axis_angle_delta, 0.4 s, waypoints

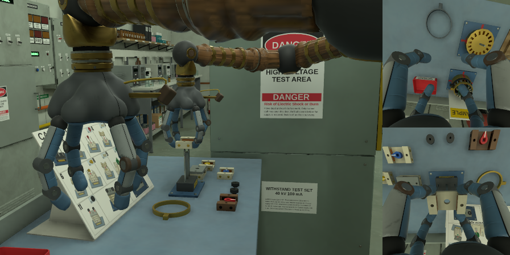R 721 -148 1009, 0 0 -100, 53 85 0, 74, tips 0 -46 178, 47 0 178, -1 48 178, -50 1 178. L 539 541 1079, 0 0 -100, -93 37 0, 99, tips 0 59 179, 60 0 179, 0 -59 179, -59 0 179. Camera 154 1022 1274, 42 -89 -17, -91 -42 -2

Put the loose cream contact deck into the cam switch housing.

right position: 0.0 -0.1 -5.2; gripper: 5.9; thumb: 0.0 0.9 -0.3; index: -1.3 0.6 -0.4; middle: 0.6 -1.4 -0.5; ring: 1.4 -0.6 -0.4
left position: 0.0 0.0 0.0; gripper: 9.9; thumb: 0.0 0.0 0.0; index: 0.0 0.0 0.0; middle: 0.0 0.0 0.0; ring: 0.0 0.0 0.0
